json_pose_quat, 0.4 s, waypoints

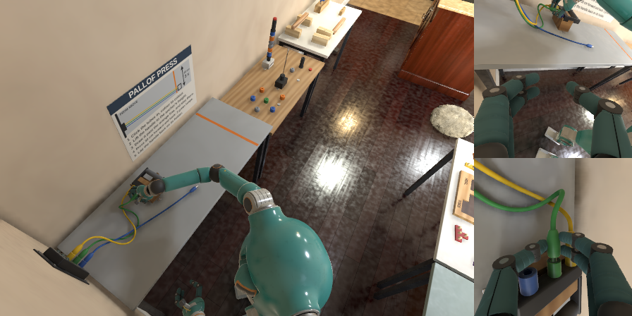R 577 -564 80, 62 -31 -72, 52 -53 67, 14, tips 0 -15 144, 12 16 146, -12 16 146. L 375 -36 163, 18 -84 -52, -88 -37 30, 40, tips 0 29 145, 12 -28 146, -12 -28 146. Base. Camera 281 213 1405, -19 -55 -81, -96 26 4
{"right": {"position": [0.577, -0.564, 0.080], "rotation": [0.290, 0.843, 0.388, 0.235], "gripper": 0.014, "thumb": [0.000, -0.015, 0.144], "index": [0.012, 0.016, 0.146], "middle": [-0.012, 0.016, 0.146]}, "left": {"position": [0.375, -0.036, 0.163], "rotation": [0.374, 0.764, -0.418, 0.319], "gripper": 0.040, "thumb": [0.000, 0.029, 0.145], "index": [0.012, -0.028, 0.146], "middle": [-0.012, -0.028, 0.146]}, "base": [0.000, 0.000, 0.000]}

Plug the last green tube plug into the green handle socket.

{"right": {"position": [0.570, -0.572, 0.079], "rotation": [0.291, 0.844, 0.385, 0.235], "gripper": 0.000, "thumb": [0.000, 0.013, 0.129], "index": [0.012, -0.008, 0.134], "middle": [-0.012, -0.009, 0.134]}, "left": {"thumb": [0.000, 0.029, 0.146]}, "base": [0.000, 0.000, -0.001]}
